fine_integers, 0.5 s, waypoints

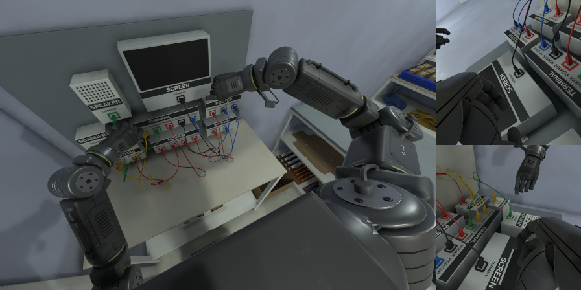R 501 -212 1302, 78 -1 -62, 1 100 0, 33, tips 13 8 92, 13 71 93, 6 37 62, -8 34 55, -17 33 50. L 539 97 1239, 98 5 -18, -5 100 0, 14, tips 14 -21 90, 14 -58 91, 5 -37 62, -8 -34 55, -18 -33 50. Base. Head -25 52. Camera 121 -33 1576, 56 -26 -79, -42 -91 0
50117,-21205,130151,66,22413,-42,3334,1297,788,9186,1294,7081,9267,559,3684,6181,-802,3368,5539,-1746,3321,5050,53933,9664,123912,-463,17475,368,1390,1409,-2083,9040,1411,-5811,9138,519,-3656,6224,-805,-3396,5499,-1792,-3289,4994,0,0,0,-4344,9079

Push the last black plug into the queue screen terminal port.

done
